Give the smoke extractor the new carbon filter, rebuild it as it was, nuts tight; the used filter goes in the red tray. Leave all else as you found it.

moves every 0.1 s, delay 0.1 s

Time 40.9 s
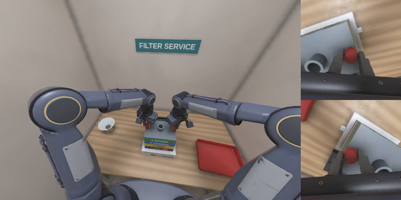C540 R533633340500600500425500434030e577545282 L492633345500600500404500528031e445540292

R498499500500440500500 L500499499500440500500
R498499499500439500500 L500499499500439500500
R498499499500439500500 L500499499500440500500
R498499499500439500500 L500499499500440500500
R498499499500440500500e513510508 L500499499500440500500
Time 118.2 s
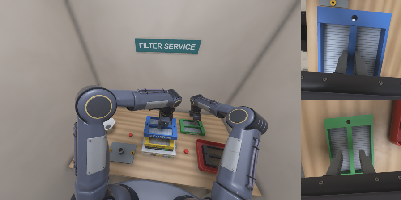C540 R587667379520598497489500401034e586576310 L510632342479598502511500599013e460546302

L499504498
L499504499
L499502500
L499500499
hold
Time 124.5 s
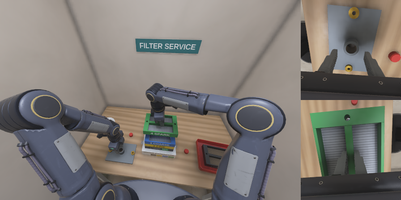C540 R515625342521598498489500401013e561549294 L446671327500600500511500599056e426545293

R501503499
hold
hold
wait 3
R502499499 L501499499
hold
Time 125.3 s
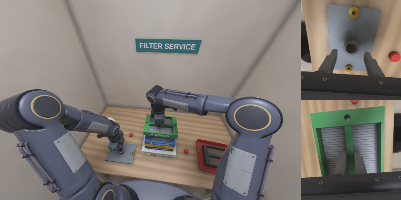C540 R515627342520598498489500401013e561549294 L446671327500600500511500599056e426545293

hold
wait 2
R500500499
R500502499
R501503499
R501504499
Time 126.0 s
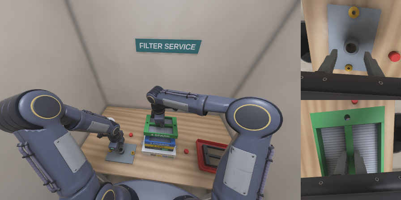C540 R516628342520598498489500401013e561549295 L446671327500600500511500599056e426545293

R500504499
R500504499
R500504499
R501504499
R501504498
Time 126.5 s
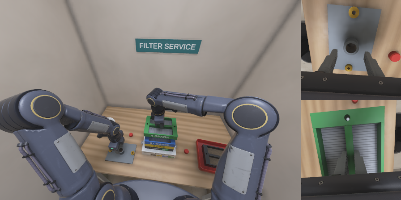C540 R515631342520598498489500401013e561550296 L446671327500600500511500599056e426545293

R501504498
R500504499
R500504500
hold
hold
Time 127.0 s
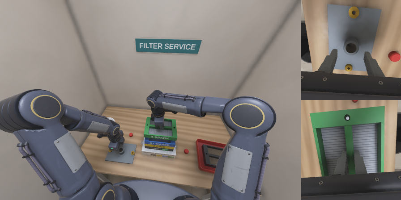C540 R515634342520598498489500401013e561550296 L446671327500600500511500599056e426545293

hold
R501510498 L500511499
R501520498 L500523499
R500522499 L500528500
R500516500 L500525500
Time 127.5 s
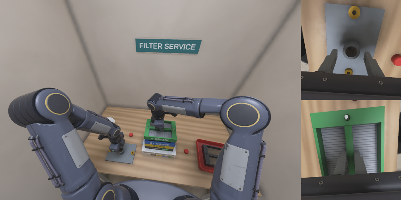C540 R516641342520598498489500401013e560552299 L446679327500600499511501599056e428549301

R500510499 L500517499
R500506498 L501510498
L501504499
R501499499
hold
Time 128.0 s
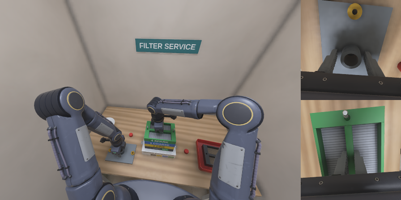C540 R516644342520598498489500401013e560553300 L446685327500600499511500599056e430552307

R500499499500500500521 L500499499500500500474
R500500499
hold
hold
hold
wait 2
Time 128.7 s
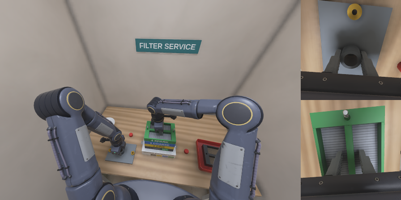C540 R515644342520598498489500401034e560553300 L446685327500600499511501599039e430552307

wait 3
L501488499
L501476499
L501468499
L501463499
L502462500
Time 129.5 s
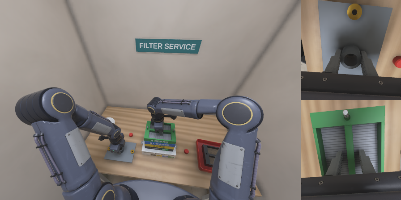C540 R515644342520598498489500401034e560553300 L446674327500600499511501599039e426546294

L503463500
L504464500
L505464500
L506463500
L507464501
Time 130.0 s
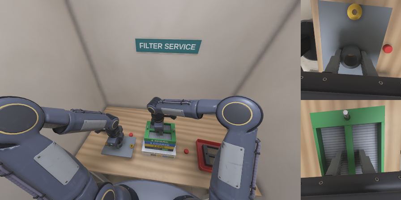C540 R515644342520598498489500401034e560553300 L448655328500600499511501599039e423540277

L508464501
R501498499 L509464502
R501489499 L511466502
R501478499 L513466502
R500468499 L515467502
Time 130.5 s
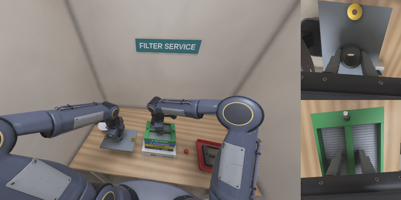C540 R516641342520598498489500401034e560552298 L453636329500600499511501599039e423538267

R500462499500500500505 L518468502
R501467499 L520470503
R504477498 L523472504
R519485494500500501500 L525475505
R536490489500500502500 L528477505
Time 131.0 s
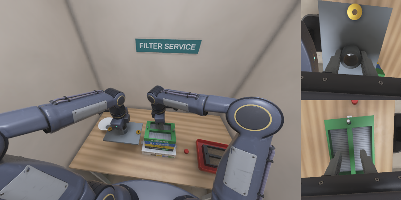C540 R517626342520598498489500401039e564547292 L463620331500600499511501599039e424538268

R546497486500500503500 L531481505
R546503486501500503500 L532485506
R544511487501500503500 L533490507
R542517487500500504500 L534493507
R538524488500500504500 L534497506
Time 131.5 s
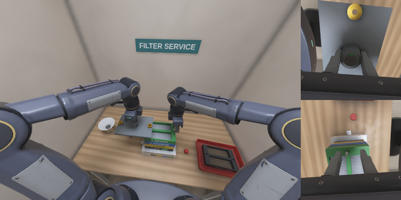C540 R540627335514599499489501401039e578543276 L480612335500600499511501599039e429539280

R534529490500500503500 L534500506
R529534491501500503500 L534504506
R524539492501500504500 L533507506
R520542493500500504500 L532509506
R516545495500500504500e513513516 L533511506
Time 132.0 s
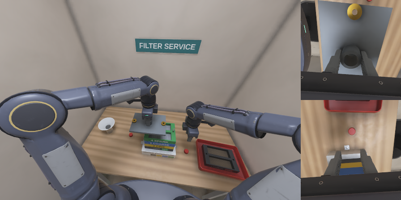C540 R557646331507600499489500401039e584545274 L498615339500600499511501599039e440541292

R511546496501500504500e513516521 L534514507
R507545497501500503500 L533516507
R504539498501500502500 L520516504
R501535498501500502500 L507516500
R499524498 L499512498
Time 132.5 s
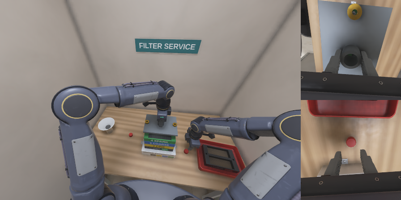C540 R561670329501600500489500401039e588554286 L513624343500600499511501599039e450545301

R499514499 L498508498
R500507499500500500500
L499500499
hold
hold
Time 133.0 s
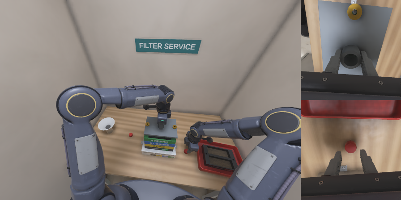C540 R562676329500600500489500401039e589556289 L513627342500600499511501599039e450545302

hold
R499499500
R498499500 L498498499
hold
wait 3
L500500500
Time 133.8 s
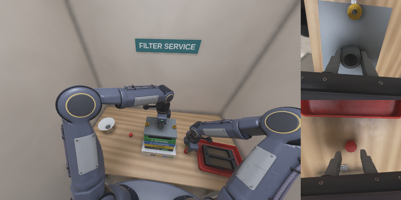C540 R561676329500600500489500401039e589556289 L513627342500600499511501599039e450545302

L500501500
L499503499
L499504499
L499504499
L499504499
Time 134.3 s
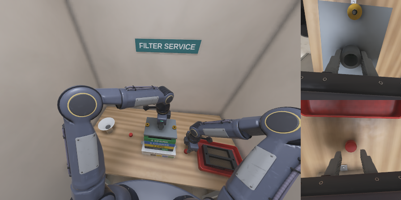C540 R561676329500600500489500401039e589556289 L513629343500600499511500599039e450546302

L499504499
L499504499
L499503498
L499502498
L500502499
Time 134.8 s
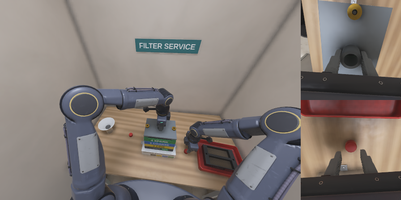C540 R561676329500600500489500401039e589556289 L513632342500600500511500599039e450546303

L500503499
L499504499
L499504499
L499504499
L499504499500500500517
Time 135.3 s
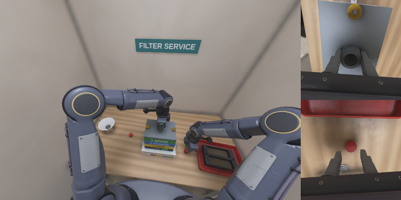C540 R561676329500600500489500401039e589556289 L513635342500600499511501599039e451547304

L499503499
hold
hold
hold
hold
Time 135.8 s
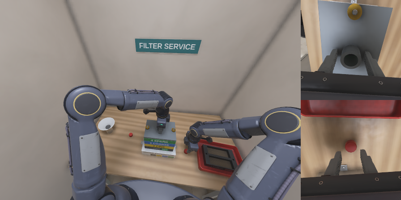C540 R561676329500600500489500401039e589556289 L513636342500600499511501599056e451547304

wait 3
R499510499 L500498499
R499521499
R500525499
R500523499 L499497499
R499516499 L499487499
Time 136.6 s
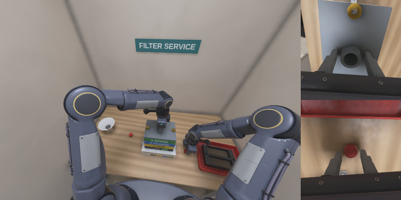C540 R561686329500600500489500401039e588561296 L513635342500600499511501599056e451547304

R499509499500500500480 L499477499
L499472498
R500501499 L497473499
L484480504
L469491510
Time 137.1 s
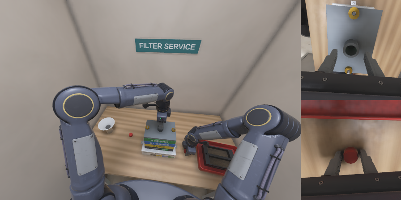C540 R561689329500600500489500401031e587563299 L510623343500600500511500599056e447544300

R499499500 L457501514
L454509514500500500483
R499499499 L452515515
L453519515
L456524514
